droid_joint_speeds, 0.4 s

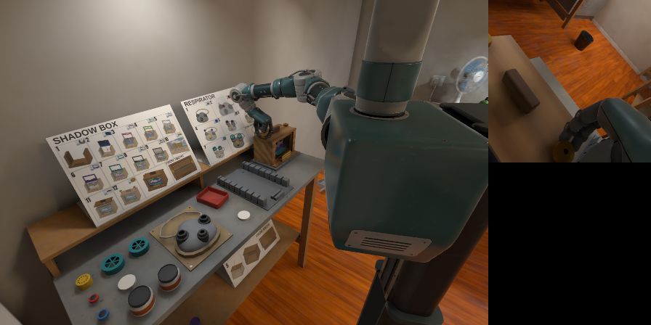R joints 100 78 -114 60 -90 114 -14, 338 -628 1008, 1 0 -100, -99 11 -1, 24, tips 15 28 124, 24 68 126, 6 66 125, -10 43 56, -22 42 51. Torso joints 757. Base. Camera 168 385 1447, 22 -84 -50, -97 -23 -4

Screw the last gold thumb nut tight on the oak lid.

[0.13, 0.52, 0.11, 1.13, -1.11, -0.36, -1.44, 0.77, 0.000, 0.000, 0.000, 0.001, -0.003, -0.002, 0.000, 0.000, 0.000, 0.000, 0.000, 0.000, 0.000, 0.000, 0.000, -0.007, 0.000, 0.000, 0.000]
